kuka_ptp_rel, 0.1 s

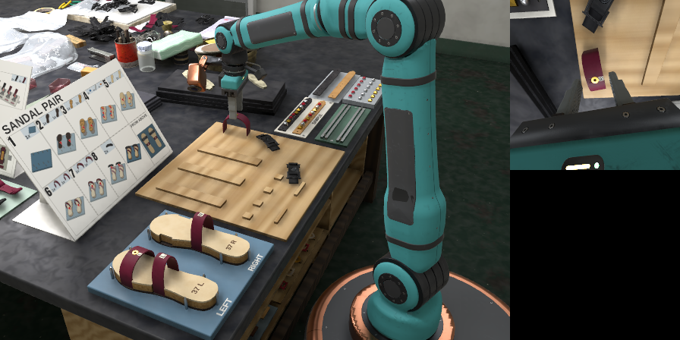R joints 23 7 106 0 67 -33, 652 -251 83, 1 0 -100, -17 99 0, 46. Camera -9 988 805, 36 -75 -55, -90 -43 -1

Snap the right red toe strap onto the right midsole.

PTP_REL {A1 -0.01, A2 0.02, A3 0.23, A4 0.00, A5 -0.25, A6 0.01}
